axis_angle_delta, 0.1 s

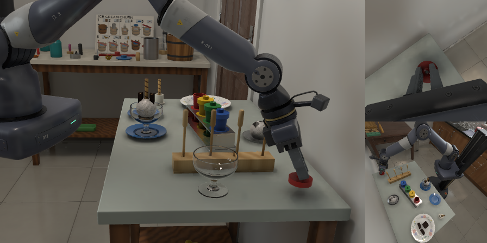R 767 7 53, 45 1 -89, 3 -100 0, 17. Camera 702 -731 395, -25 91 -33, 96 27 4

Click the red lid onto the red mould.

position: -0.8 0.5 4.8; rotation: -0.01 0.02 1.00 3.5; gripper: 1.2
